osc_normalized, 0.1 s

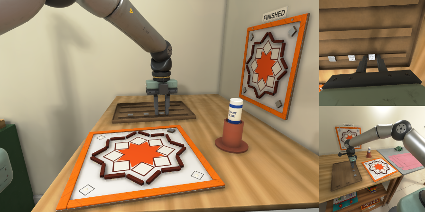R 533 427 804, 1 0 -100, 99 13 1, 28. Base. Camera 492 -230 1024, 5 96 -29, 100 -5 -1

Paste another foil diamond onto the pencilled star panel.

[0.000, 0.000, 0.000, 0.000, 0.000, 0.000, 0.54, 0.000, 0.000, 0.000]
